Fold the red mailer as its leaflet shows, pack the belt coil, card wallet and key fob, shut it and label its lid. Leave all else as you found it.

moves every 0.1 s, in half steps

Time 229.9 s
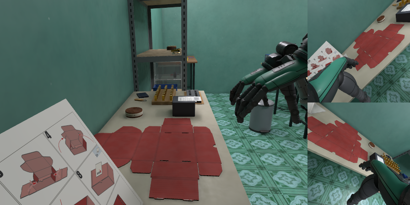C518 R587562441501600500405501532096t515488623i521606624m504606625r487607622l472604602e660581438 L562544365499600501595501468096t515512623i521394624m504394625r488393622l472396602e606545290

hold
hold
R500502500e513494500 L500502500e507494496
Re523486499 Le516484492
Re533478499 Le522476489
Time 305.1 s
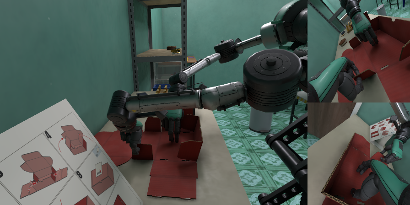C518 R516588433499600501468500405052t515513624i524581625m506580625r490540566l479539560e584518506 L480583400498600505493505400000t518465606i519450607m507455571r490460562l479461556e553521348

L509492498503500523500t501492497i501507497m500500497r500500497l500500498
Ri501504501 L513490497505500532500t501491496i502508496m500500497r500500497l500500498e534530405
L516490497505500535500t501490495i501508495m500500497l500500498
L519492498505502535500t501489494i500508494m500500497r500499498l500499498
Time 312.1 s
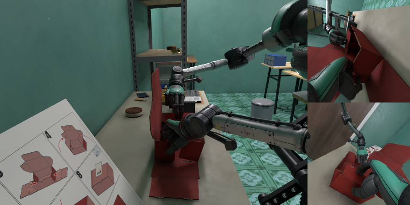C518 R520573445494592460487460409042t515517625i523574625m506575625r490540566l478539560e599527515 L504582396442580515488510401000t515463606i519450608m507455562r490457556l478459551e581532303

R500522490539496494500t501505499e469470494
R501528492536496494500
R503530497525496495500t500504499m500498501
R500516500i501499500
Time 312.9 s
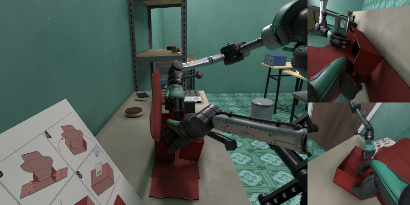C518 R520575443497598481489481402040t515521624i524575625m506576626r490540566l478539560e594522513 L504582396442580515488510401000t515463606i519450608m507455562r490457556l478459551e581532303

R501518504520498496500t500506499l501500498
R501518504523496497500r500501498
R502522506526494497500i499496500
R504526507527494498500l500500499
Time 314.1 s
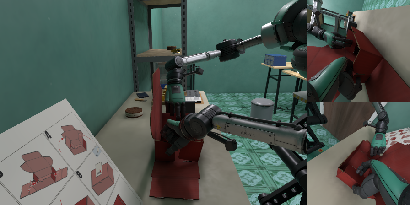C518 R520576443500600509495509401036t516523624i523575625m506575624r490541564l479539557e586517509 L504582396442580515488510401000t515463606i519450608m507455562r490457556l478459551e581532303

R505524525477498498500
R505522525470498498500
R503518523469500500500e528518516
R502516519467500501500e526518513
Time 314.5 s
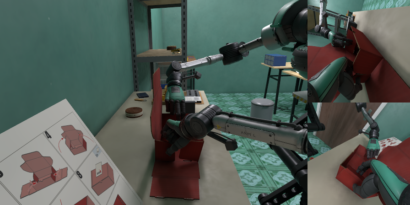C518 R520577445499599484495484401035t516527623i523577625m506577625r490541564l479539557e592521512 L504582396442580515488510401000t514463606i519450608m507455562r490457556l478459551e581532303

R501512517467500501500
R500508516466500499500
R500506516466500499500
R499506514466500502500
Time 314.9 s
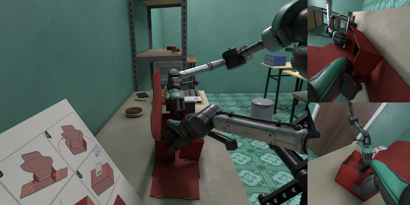C518 R521578446498591459496459409033t516527623i523576625m506575625r490541564l479539557e596527512 L504582397442580515488510401000t514463606i519450608m507455562r490457556l478459551e581532303

R499506511470500501500
R499508508494500499500t500501500i500494499m500497499
R498508504520500499500t500502500
R498510504530500499500t500503500m500496500r500500499
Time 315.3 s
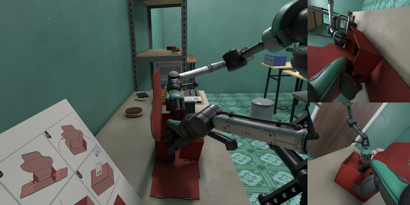C518 R521578446497591458496458409031t516528623i524575625m506574624r490541564l479539557e597529511 L504582396442580515488510401000t514463606i519450608m507455562r490457556l478459551e581532303

R500516503532500497500i499494500l500500499
R500524503529500497500
R500528503524500498500t500499500i500494500m500496500
R501528507
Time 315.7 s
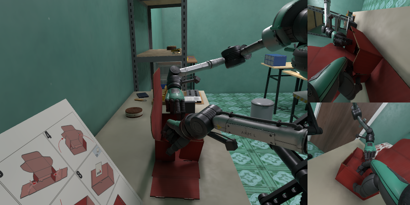C518 R520578445498596473496473404033t516528623i524576626m507576625r490541563l478540556e595525512 L504582396442580515488510401000t514463606i519450608m507455562r490457556l478459551e581532303

hold
hold
R501524507519502498500e493486504
R501520504529502497500
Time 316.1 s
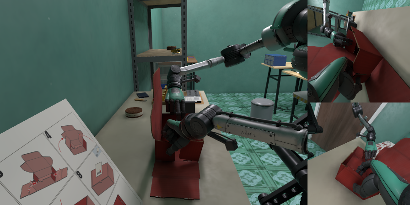C518 R520578445498598478495478403034t516527623i524576626m507577625r490541563l478540556e594524512 L504582396442580515488510401000t514463606i519450608m507455562r490457556l478459551e581533303

R500518503532500497500
R500518503533500496500
R501518504533500496500l501500501
R501518504533500499500
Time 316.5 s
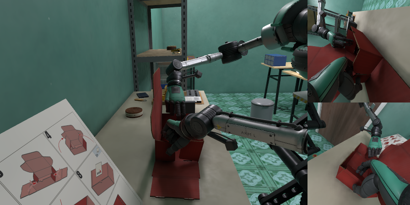C518 R520577444499600497495497400035t516526624i524575625m507576625r490541563l479539557e590520511 L504582396442580515488510401000t514463606i519450608m507455562r490457556l478459551e581533303

R501518504533500499500
R501518504532500497500
R501518507523500497500
hold
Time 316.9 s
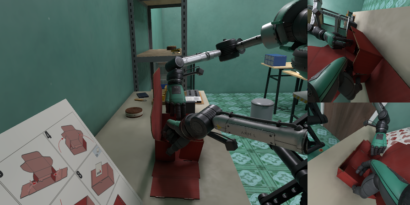C518 R520576443500599511495511401036t516523624i524574625m507575625r490541563l479540557e586517509 L504582396442580515488510401000t514463606i519450608m507455562r490457556l478459551e581533303

hold
hold
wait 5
R501522514504500499500
R502522519490500498500
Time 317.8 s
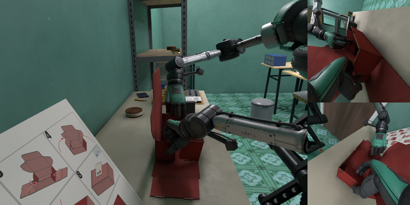C518 R520576444499600509495509401036t516524624i524574625m507575625r490541563l479540557e586517509 L504582396442580515488510401000t514463606i519450608m507455562r490457556l478459551e581533303

R503520523477500498500
R503518523470500498500
R502516522469500500500m500496499e527518514
R500512518467498501500e523518509
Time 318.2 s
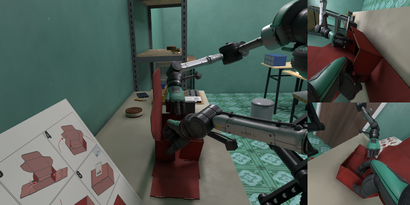C518 R520578445499599484495484401034t516527623i524576626m506576626r490541563l479540557e592521512 L504582396442580515488510401000t514463606i519450608m507455562r490457556l478459551e581532303

R501510517464500501500
R500508516464500501500i499493499
R499506514464500501500
R499504514466500499500i499494499
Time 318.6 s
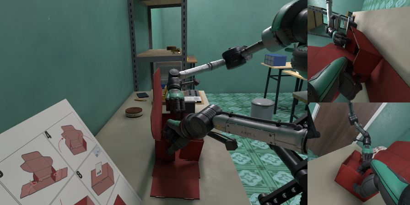C518 R521578446498591458496458409031t516528623i524574626m506574625r490541563l479540557e596527512 L504582397442580515488510401000t514463606i519450608m507455562r490457556l478459551e581532303

R499506511472500500500t500502500i499494499m500496500
R498508507496500501500
R498508504520500499500t500503499i500494499
R500512503530500499500t500504499i500493499m500496499l500500499
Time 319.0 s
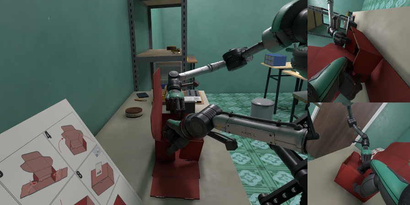C518 R521578446498591459496459409028t516529623i524573625m506572625r490541563l479540557e597529511 L504582396442580515488510401000t514463606i519450608m507455562r490457556l478459551e581532303

R498516501530500499500t500505499m500495499
R500524503527500498500i499492499e488480505
R500528503524500498500r500500499
R499528506i499493499
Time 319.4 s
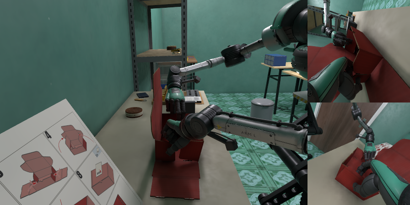C518 R520578446498596473496473404029t516529623i524573625m507573625r490541562l479540556e594524512 L504582396442580515488510401000t514463606i519450608m507455562r490457556l478459551e581533303

hold
Rt499501500i500494500m500496500
hold
R501528507509500498500r500500501
R501524507519500498500i499493499
